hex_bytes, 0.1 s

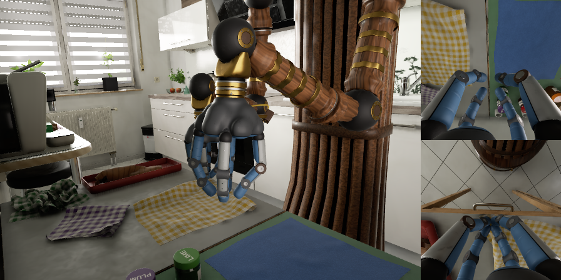R -28 311 904, 0 100 0, -10 0 -99, 6, tips 0 -13 180, 13 0 179, 0 13 180, -13 0 180. L 18 219 535, -10 99 -7, 98 9 -15, 33, tips 0 26 179, 26 0 179, 0 -27 179, -28 0 179. Base. Camera 1100, -1 22 98, 100 5 0

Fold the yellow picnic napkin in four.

7FE8047F1800800800FB780080080080080080080080080080080080088B80082F7E1818800E228007E58007EA800801800816801813800801800800800
